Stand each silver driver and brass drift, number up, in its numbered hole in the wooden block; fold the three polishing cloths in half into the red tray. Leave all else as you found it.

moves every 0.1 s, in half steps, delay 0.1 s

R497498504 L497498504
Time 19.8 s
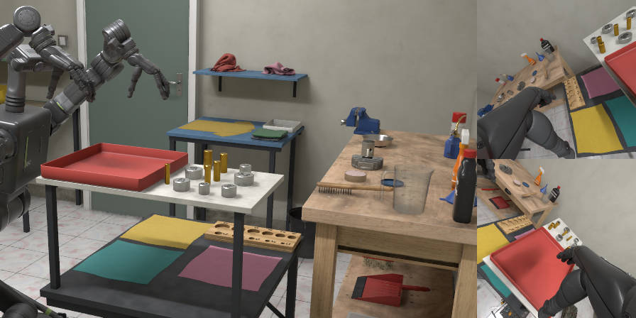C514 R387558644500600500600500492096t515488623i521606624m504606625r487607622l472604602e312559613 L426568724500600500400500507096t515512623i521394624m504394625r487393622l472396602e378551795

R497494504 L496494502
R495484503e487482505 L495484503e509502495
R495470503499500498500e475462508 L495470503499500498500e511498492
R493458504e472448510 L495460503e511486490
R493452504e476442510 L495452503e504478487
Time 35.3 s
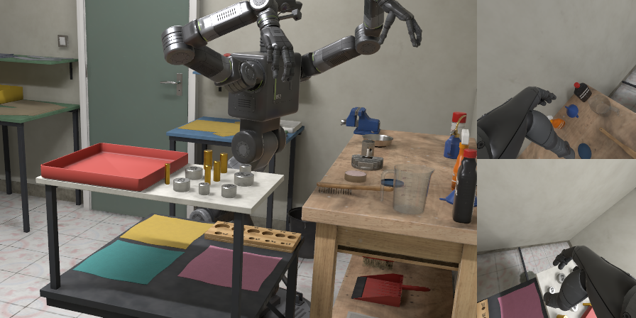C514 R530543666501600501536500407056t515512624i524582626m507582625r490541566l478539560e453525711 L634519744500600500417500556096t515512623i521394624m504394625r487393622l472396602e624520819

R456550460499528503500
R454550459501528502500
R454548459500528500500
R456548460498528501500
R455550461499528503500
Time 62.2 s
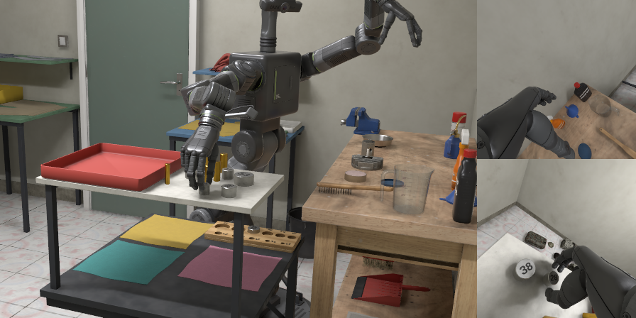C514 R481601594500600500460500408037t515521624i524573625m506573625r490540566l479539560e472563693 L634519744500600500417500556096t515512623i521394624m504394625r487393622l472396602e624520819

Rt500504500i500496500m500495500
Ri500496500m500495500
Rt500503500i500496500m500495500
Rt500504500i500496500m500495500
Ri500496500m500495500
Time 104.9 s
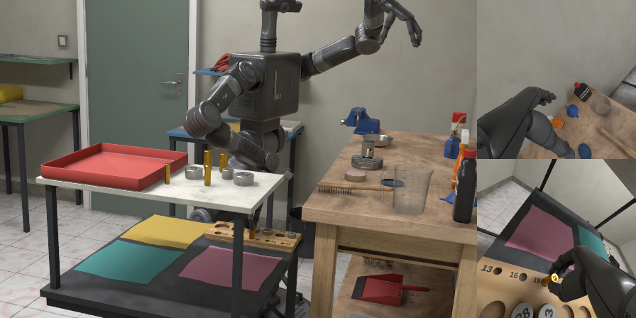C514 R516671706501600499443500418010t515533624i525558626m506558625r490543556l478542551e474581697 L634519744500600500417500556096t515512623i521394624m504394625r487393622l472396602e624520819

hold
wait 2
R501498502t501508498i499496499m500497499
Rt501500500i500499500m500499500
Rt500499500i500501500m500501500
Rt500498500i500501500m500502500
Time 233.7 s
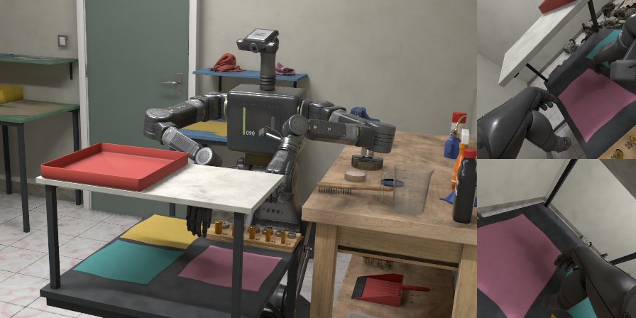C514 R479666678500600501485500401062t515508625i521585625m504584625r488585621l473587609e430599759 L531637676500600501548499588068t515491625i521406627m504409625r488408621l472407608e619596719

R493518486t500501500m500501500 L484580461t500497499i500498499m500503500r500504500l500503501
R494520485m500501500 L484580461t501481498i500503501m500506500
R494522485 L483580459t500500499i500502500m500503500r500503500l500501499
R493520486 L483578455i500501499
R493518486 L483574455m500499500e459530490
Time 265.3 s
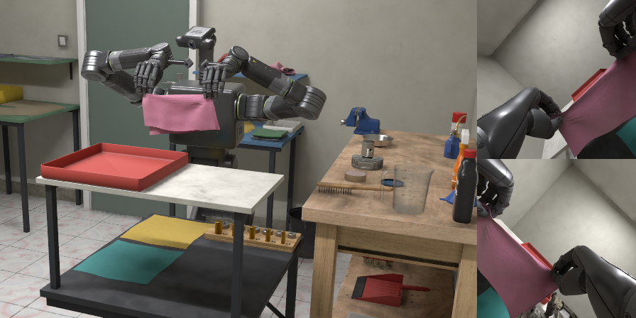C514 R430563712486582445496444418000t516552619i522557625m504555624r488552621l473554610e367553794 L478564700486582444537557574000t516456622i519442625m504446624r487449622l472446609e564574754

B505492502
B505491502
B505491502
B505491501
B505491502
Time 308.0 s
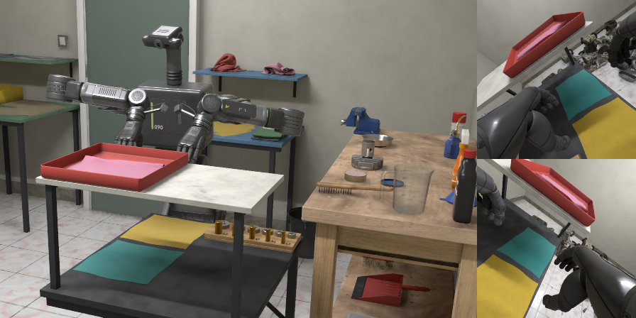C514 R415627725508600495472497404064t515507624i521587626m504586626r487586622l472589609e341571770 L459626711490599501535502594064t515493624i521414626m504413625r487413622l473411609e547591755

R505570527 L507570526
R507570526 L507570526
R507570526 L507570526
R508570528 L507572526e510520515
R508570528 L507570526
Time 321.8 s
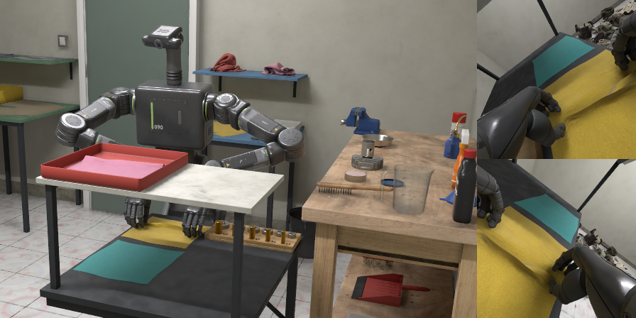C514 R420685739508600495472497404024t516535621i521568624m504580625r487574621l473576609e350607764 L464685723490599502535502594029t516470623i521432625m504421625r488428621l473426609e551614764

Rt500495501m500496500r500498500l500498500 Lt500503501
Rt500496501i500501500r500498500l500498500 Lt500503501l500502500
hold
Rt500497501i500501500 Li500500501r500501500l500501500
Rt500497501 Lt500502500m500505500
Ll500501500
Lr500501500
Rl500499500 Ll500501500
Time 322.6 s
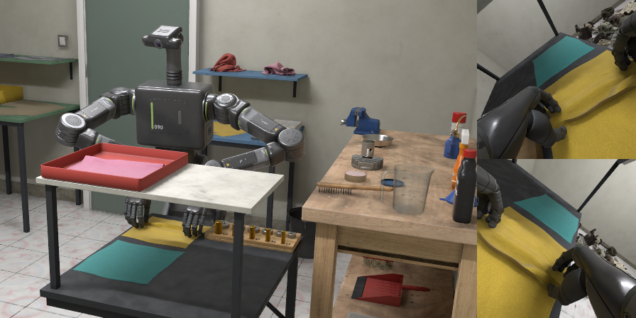C514 R420685739508600495472497404030t515528624i521570625m504576625r488567621l472570609e350607764 L464685723490599501535502594033t515476624i521432626m504424626r488435621l472433609e551614764

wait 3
R501500506495500503500m500498500 L501502506494500501500
R499498507487500505500t500495500i500502500r500502500l500502500 L502500508487500505500t500502500i500498500m500503499r500497500l500497500
R501496506482500505500t499492500i500505500m500501500r500506500l500506500 L502498508483500507500t500505500i500495500m500500499r500492500l500492500
R501496506482500505500t499490500i500506500r500509500l500509500 L500498504483500507500t499507501i500493500m500496500r500489500l500489500
R500496504488500504500t499490501 L499498503t499508501i500494500r500491500l500491500
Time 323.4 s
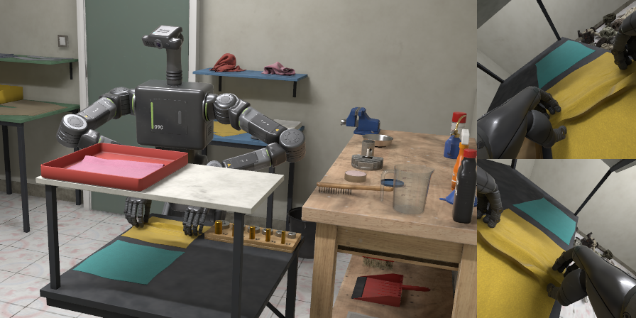C514 R420685739506599487472489405032t516526623i521572625m504575625r488570621l472571609e352609764 L464685724487599493535511593032t516475624i521430626m504427625r488432621l472430609e553616767

R499498503t499491501l500504500 L499500503496500500500t499509501
R500500504t499491501 L498500505t499510501
R502500508t499491501 L500500509t499510501
R502500512t499491501 L502502512t499511501
R503502514t499490501 L505502513t499511501
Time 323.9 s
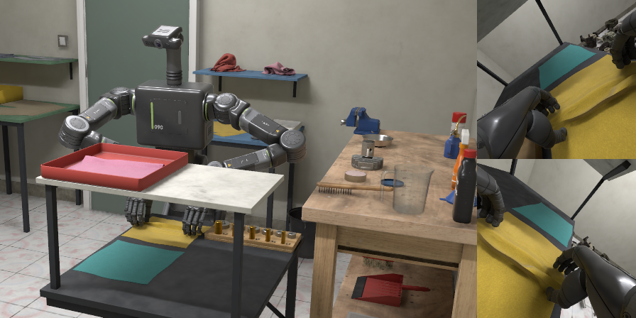C514 R420684740504598482472484405040t515521624i521576625m504576625r487577621l472579609e353609763 L464684724486598489535516592040t515478624i521424626m504424625r488423621l472421609e553616768

R503502514 L505502518
R504502516t500490501 L505502518t499512500
R505502518 L505502518
R505502518t500490501 L505502518t500512500
R505502518 L505502518
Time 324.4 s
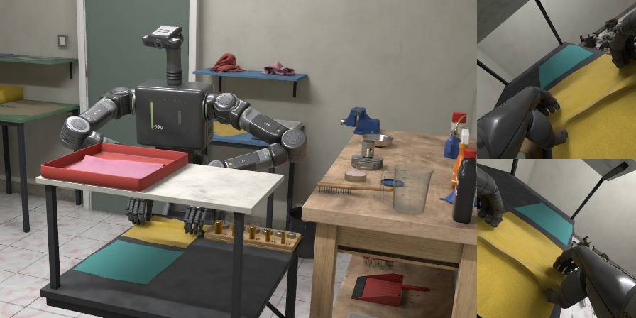C514 R420684742504598482472484405042t515519624i521576625m504576625r487577621l472579609e354610763 L465684727486598489535516592043t515481624i521424626m504424625r488423621l472421609e555616770

R505504518t499490500 L505502518
R505504518 L505504518
R505504518 L505504518
R504502516 L504504516
R503502514t499489501 L503502514
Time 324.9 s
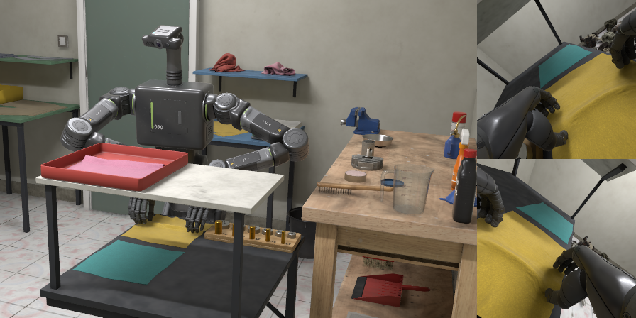C514 R422684746504598482472484405043t515518624i521576625m504576625r487577621l472579609e356611763 L466684730486598489535516592045t515483624i521424626m504424625r488423621l472421609e556616771

L502502512t500509501
hold
hold
hold
R500496504504498498500 L499496503504500498500
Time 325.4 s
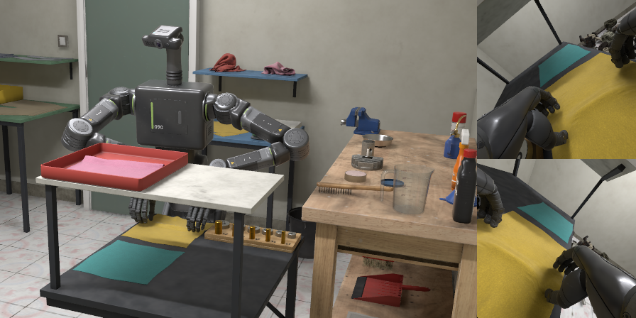C514 R422684747504598482472484405043t515518625i521576625m504576625r487577621l472579609e356612763 L467684732486598489535516592044t515483624i521424626m504424625r488423621l472421609e556616772

R499490503508500498500 L498492501508500498500
R495490496510504497500t500492500 L493490490510504497500t500506501
R493494486512506496500t501503499 L489492479512506496500t500496500e490484476
R493500481513504495500t501508499 L488496472513504495500t500492500
R493502481511502494500t500508499 L489502474511502494500
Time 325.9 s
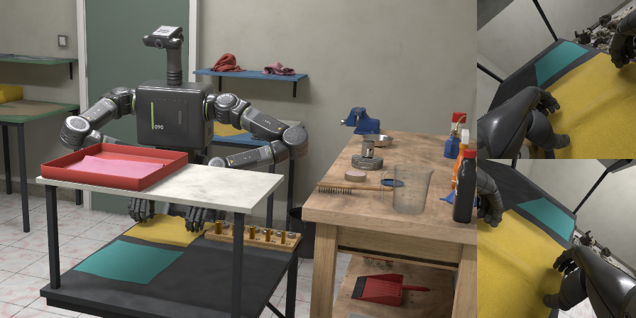C514 R422683746506599491469493405051t515510625i521576625m504576625r487577621l472579609e354610763 L466683729488599497538507592050t515489625i521424626m504424625r488423621l472421609e555614769

R494506489t500505500 L493506486t500496499
R496508497502500499500 L495508496502500499500
R499508503 L499508503
R499506503t500501500 L499504503
L499502503
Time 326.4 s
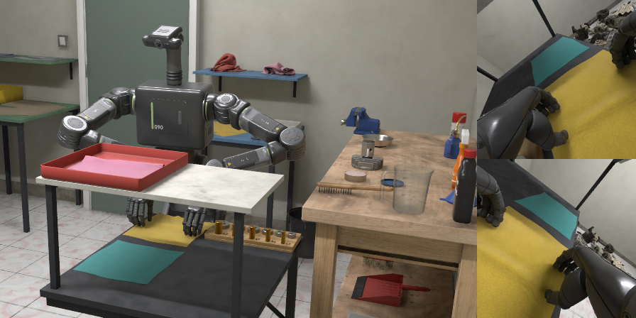C514 R421685744508600495469497405044t515517624i521576625m504576625r487577621l472579609e352610764 L465685727490600502538502592045t515483624i521424626m504424625r488423621l472421609e552614766

hold
hold
R498494501 L498494501m499500500
R499488503 L499488503t500500501
R502488508 L500488504
R505494513 L502492508
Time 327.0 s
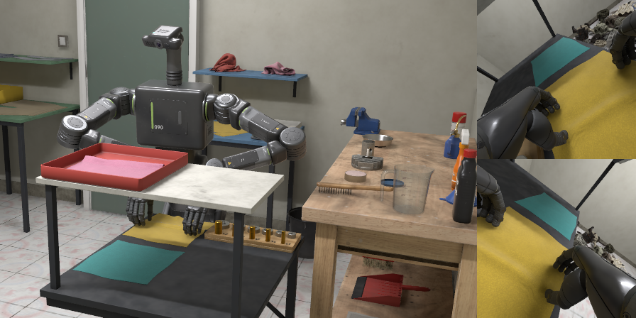C514 R421684744508600495469497405044t515517624i521576625m504576625r487577621l472579609e351609764 L465684727490600502538502592045t515483625i521424626m503423625r488423621l472421609e553614766

R503500510 L501500506t500499500m501500500
R501506506 L500504504
R499508503 L498508501
R498508501 L498508501
hold
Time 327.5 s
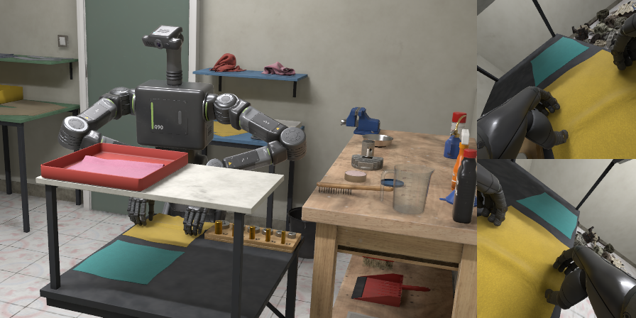C514 R422685745508600494469497405044t515517624i521576625m504576625r487577621l472579609e352610764 L465685727490600502538502592044t515483625i521424626m504423625r488423621l472421609e553614766

R496502502t500502500i500498500m500498500r500498500l500498500 Lt500498500i500502500m500502500r500502500l500502500
R497502504t501507499i500497500r500495500l500495500 L499502503t501495499i500503499r500506500l500506500
Rt501516497i500492499m500496499r500495500 L500502504498500501500t501489498i500506499m500503499
R499502503498500501500t502526494i500488498m500494499r500496500l500496500 Lt502479495i500510498m500505498r500505500l500505500
R499502503t502526493i500487497m500492498r500496500l500497500 L500502504498500501500t502473493i500513498m500508498
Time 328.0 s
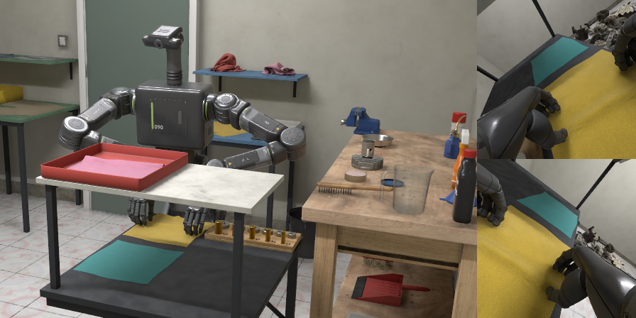C514 R422685746508600494469497405031t516527623i521571625m504574625r488572621l472574609e352610764 L465685728490599501538503592037t515478624i521428625m504425625r488429621l472427609e553614766

R500500504498500501500t501518495i500490498m500492499r500495500l500495500 Lt502477493i500512498m500508499r500503500l500503500
R500498504497500499500t500505499m500493499r500494500l500494500 L500498504498500501500t501489497m500507500r500504500l500504500
Rt499495503i500499501m500496500r500494500l500494500 Lt498520506i500491502m499499502r500499500l500499500
Rt499492504i500501501m500498501r500495500l500495500 Lm499496502r500497500
Rt499491504m500499501r500496500l501496500
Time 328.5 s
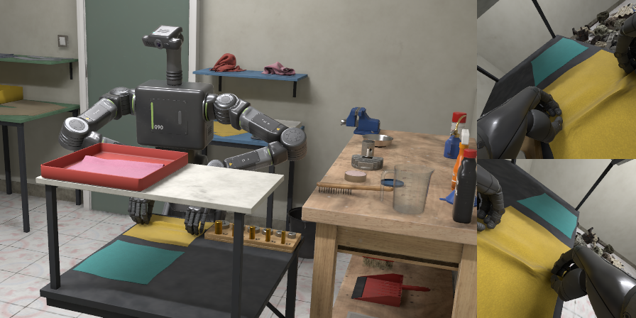C514 R422685746508599493469495405004t517543619i521560623m504565623r488564622l472566609e353611764 L465685728489599500538504592014t516463622i521436624m504433625r488432621l472430609e554614767

Rt499483504i500508502m500504502r500506500l501505500 Lt500509502m500495502
R498500501t499484503i500509502m500507501r500508500l500508500 Lt500507501
Rm500508501r500508500 Lt500508501
R499498503t499490501m499507501 L498498501
Rt499490501m499505501 Lt499507501m500497500
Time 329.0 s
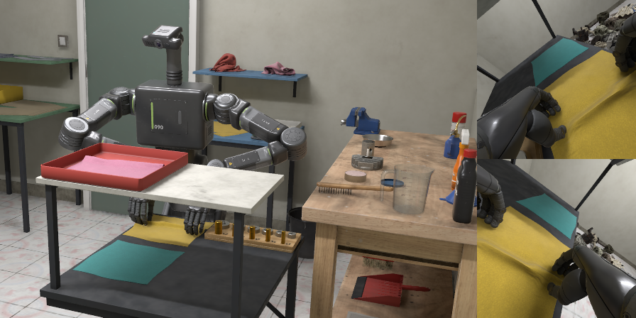C514 R422685746508599492469495405026t516529623i521569625m504570625r487570622l472572609e353611764 L465685728489599500538504592030t515474624i521430625m504430626r488429621l472428609e554614767

R499500503t499491501m500502501 Lt499506501
Rm500499500
Rt500494501 Lm500501499
Rm500498500 Lm500502499
Rt500494501i500501500m500499500l500501500 Li500499500m500502500l501499500
R499502503 L499502503502500499500
R499504503t500499501i500499500m500498500r500498500l500499500 L499504503t500499500i500501500m500502500r500502500l500501500
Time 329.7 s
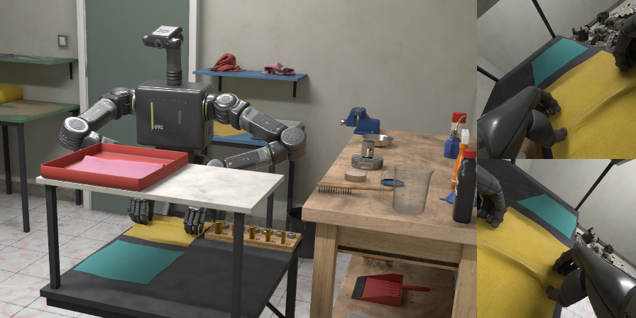C514 R422685746508599493469495405032t515523624i521570626m504571626r487571622l472572609e353611764 L465685728489599500538504592034t515478625i521430625m504429625r488429621l472428609e553614767

R500504504t500505499i500496499m500498499r500493500l500494500 L500504504502500499500t500495499m500501500r500505500l500505500
Rt501513497i500492498m500496499 Lt501486497i500506499m500503499
R500504504t502523493i500487497m500493498r500495500l501494500 Lt502477494i500510498m500505498r500504500l500504500
Rt503525492i499487497m500493498 L501502502t503473491i500513496m500508497
R499502503t502518493i499490497m501493498r500498500l500497500 L500502504i499511497m500508498r500502500l500503500
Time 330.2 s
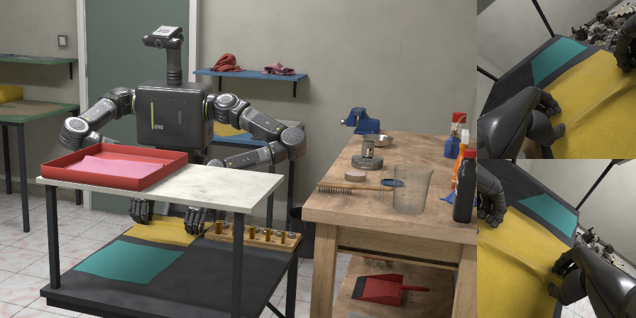C514 R422685746508599493469496405015t516535622i521562624m504568625r487564622l472567609e353611764 L465685728490599501538503592018t516466622i521435624m504431625r488434621l473432609e553614767

Rt501509497i500493498m501494499r500496500l500497500 Lt501490496i499507498m500507499r500503500l500503500
R498500505t501505499i500494499r500496500l500496500 Lt498520507i500494503m500498502r499500500l500499500
Rt500501501i500496500r500496500 Lt498520507m500497502r500501500l500498500
R499500503t499498502i500497500m500498501r500496500l500497500 Lm500497502r500500499
Rt499495503i500498500l500497500 L499500503m500497502r501500500
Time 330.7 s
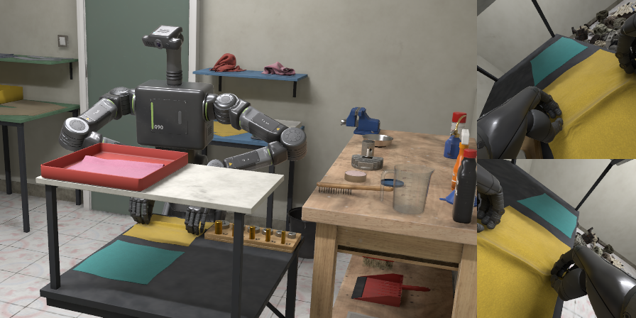C514 R422686747508599492469495405000t517545619i521559624m505562624r488560622l472562609e353611764 L465685729490599501538503592006t516459621i520440624m504438624r487434622l472434609e553614767

Rt499493503i500499500r500497500l500497500 Lt500507502m500497502
Rt499493502l500497500 Lt500507502i500499500
Rr500498500 Lt500507502m500496502
R499502503t499490502i500508501m499505501r500508500l500507500 L499498503t500508502
R499504503t499490502i500509501m499506501r500508500l501507500 L499492503m500496502
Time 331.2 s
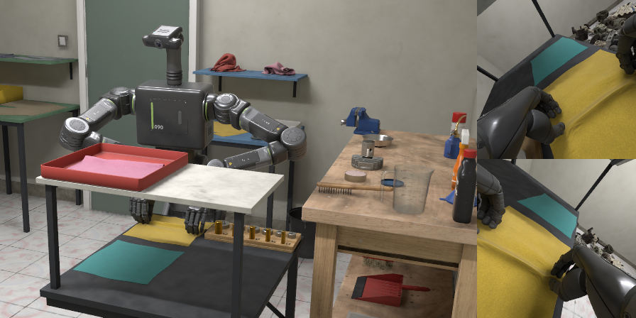C514 R422685747508599492469495405007t516537623i521558624m505560624r488556622l472558609e353611764 L465685729490599501538503592017t515468624i521435625m504437625r488434622l472432609e553614767

R499506503t499494502i500504501m499503502r500505500l500505500 L499488503t500512501i500496500m500492501r499496500l500496500
Rt500497501i500499500m500502501r500497500l500498500 L498484501t500514499i500490500m500487500r499491500l500490500
Rt501504499i500493499m500499500r500495500l500496500 L497486499t500513499i500486500m500487499r500486500l501487500
Rt501511496i500491497m500497499 Lt500513499i500483500m500486499r500484500l500483500
Rt501513496i500492497 L498496501t500510500i500486500m500488499r500486500l500487499
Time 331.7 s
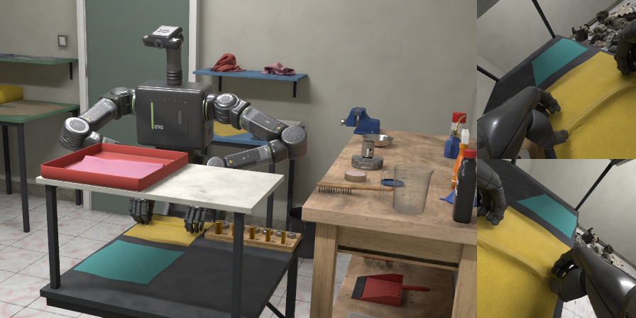C514 R422685746508599492469495405012t515536623i521564625m504562624r487561622l472562609e353611764 L465683729490599501538503592040t515482625i521429625m504425626r487428622l472426610e554613767

Rt501509497i500496499 Lt500507500i500491500m500492500r500491500l500492499
Rt501510496i499494498m500496499
Rt502515493i499491497m500495499
Rt502516493i499490497m501494499r500499500l500499500 L498496501
Ll500499500
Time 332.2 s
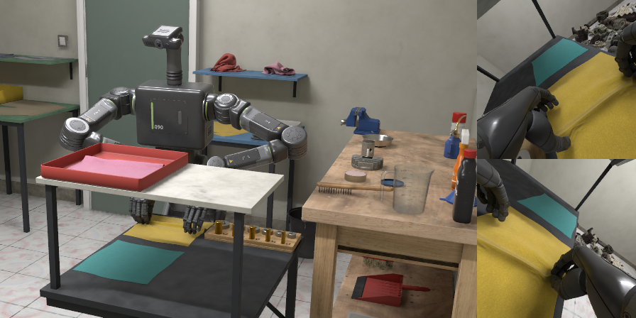C514 R422686746507599492469495405001t516544621i521558624m504561623r487558622l473560609e353611764 L465683729490599501538503592068t515494624i521412625m504412626r487412622l473410609e554613767

Rt502516492i500489496r500499500
Rt502517492i500488496m500493499r500498500l500498500
L499496503
Rm500493498
Rt502518492r500499500l500499500 L498496501
R500502504m500493498
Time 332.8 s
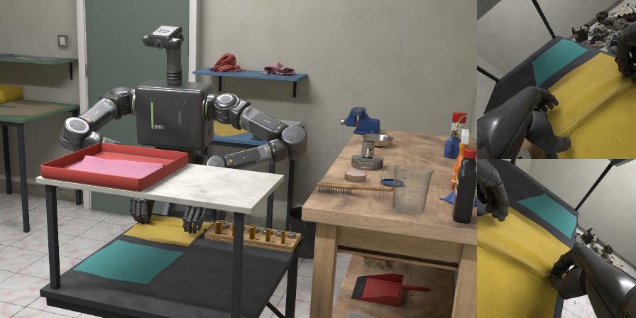C514 R422685746507599492469495405000t516544621i521558625m504559624r488555622l473557609e353611764 L465682729490599501538503592068t515495624i521412625m504411626r487412622l473410609e554613767

R500496504i499487495r500499500 L498496501
R500492504t502519491l500499500
R499488503m500493498r500499500
R498486501i499486495r500499500 L499496503
R498484501m501493497l500499500
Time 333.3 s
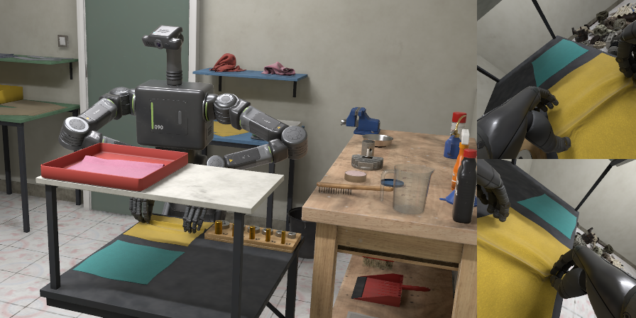C514 R422684747508599493469495405000t516544622i521558625m504558625r487554622l472556609e353611764 L465682729490599501538503592068t515495624i521412625m504411626r487412622l473410609e554613767

R499484503t502520491m501493497r500499500 L498496501
R499488503
Ri499485494m500493497
Rr500499500l500499500
R498498501i498485494m500492497
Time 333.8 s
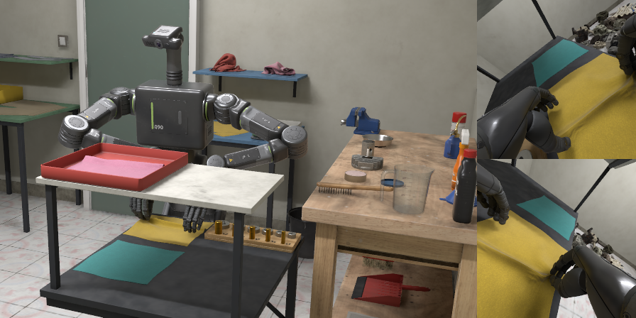C514 R422682747508599493469495405000t517544622i522558625m504558625r488553622l472555609e353609764 L465681729490599501538503592068t515495624i521412625m504411626r487412622l473410609e554613767

hold
Rt502521490
Ri499484494
hold
L498500501
L500506500
L500512500
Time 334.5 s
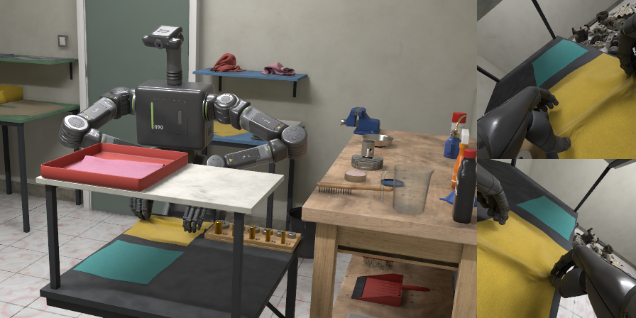C514 R422682747508599493469495405000t516544622i520559625m504557625r488552622l472554609e353609764 L465682729490599501538503592068t515495624i521412625m504411626r487412622l473410609e554613767

L498514501
L498512501
L498508501
L498504501
L498500501499500498500
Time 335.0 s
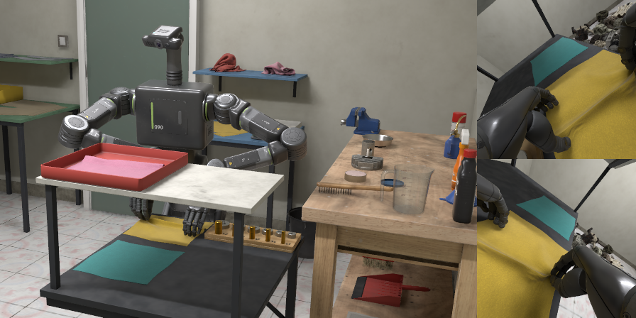C514 R422682747508599493469495405000t516544622i520558625m504557625r488552622l472554609e353609764 L465685729490599501538503592068t515495624i521412625m504411626r487412622l473410609e554614767

Lt501497500i500502500m500501500r500504500l500503500
L500500504t501490500i500506500m500503499r500506500l500505500
Lt501480499i500510500m500505499l500504500
L500500504t502470496i500515499m500509499r500504500l499501499
L502500504t502471495i500514498m500509499r500505500l499502498
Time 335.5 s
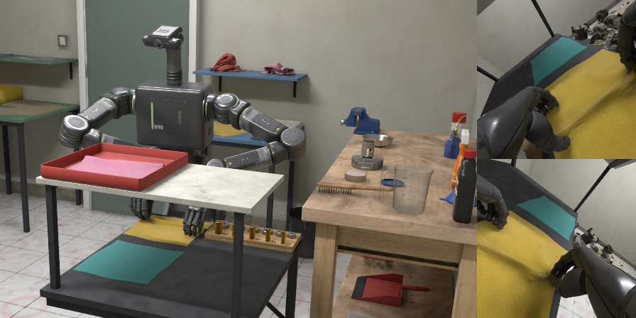C514 R422682747508599493469495405000t516544622i520558625m504557625r488552622l472554609e353609764 L465685729490600501539502592060t515490624i521418625m504414625r488417622l474418611e553614767

L500500504t500509501i500495501m500501501r500499500l499497499
L500500504t499518503i500492501m500500501r500500499l499498498
L500498504m500499501r500499500
L501500506t499509501i500501500m500502501r500503500l500502499
L502502508t499507500m500502500
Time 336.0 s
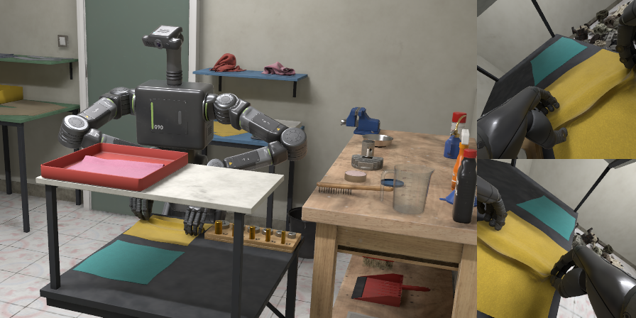C514 R422682747508599493469495405000t516544622i520558625m504557625r488552622l472554609e353609764 L465685729490600501538503592045t516480624i521420625m504420625r488419621l472417610e554614768

L500502509t499501500i500501500m500501500r500504500l500503500
L500502509t500495499i500502499m500502499r500505500l500505500
Lt500489499i500505499m500503499
Lt501487498i500506499m500505499r500503500
Lr500502500
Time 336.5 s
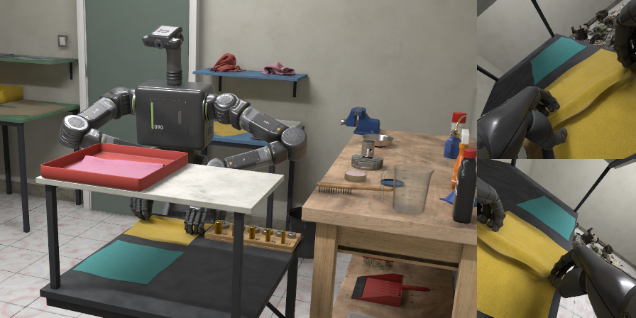C514 R422682747508599493469495405000t516544622i520558625m504557625r488552622l472554609e353609764 L466685730490600501538503592042t515479624i521424625m504421625r488425622l472423609e554614768

Lt501494499i500503500m500503500r500503500l500503500
Lt500501500m500503500r500504500l500504500
Lt499504501
Rt502519491i500486495m501493497 L500498504t499505501i500500501r500503500l500503500
Rt501507496i500494497m501499498r500506500l500506500 L500492504t500504501i500499500
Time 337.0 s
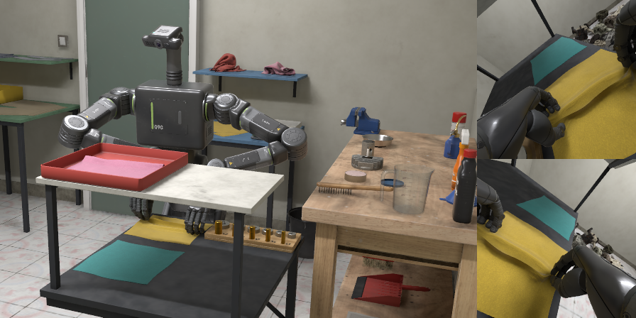C514 R422682747508599493469495405000t516544622i520558625m504557625r488552622l472554609e353609764 L466685730490600501538503592030t516470622i521428625m504424625r488429622l472427609e554614768

Rt500491501i501503499m500506500r500511500l500508500 L499484503t500503501i500499500l500501500
R498496501t499484502i500508500m500509500r500509499l500512500 L497476499t500508501i500499500m500500501r500495500l500495500
R498494501t499482503i500509501m500509501r500509500l500507500 L498476501t500509501i500497501m500498501r500492500l500492500
R499490503t499489502i500506501m500504501l500507500 L498480501i500497500
R498486501m500501500 L500482500t500495500i500505500m500505500r500505500l500505500
